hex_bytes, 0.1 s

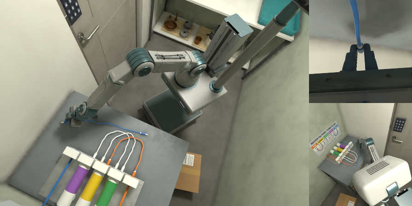R -406 940 238, -70 71 -10, 15 1 -99, 13. Base. Camera 1004, 9 93 36, 100 -10 0

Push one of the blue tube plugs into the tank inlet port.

8458997A67237F9723FFF800800800
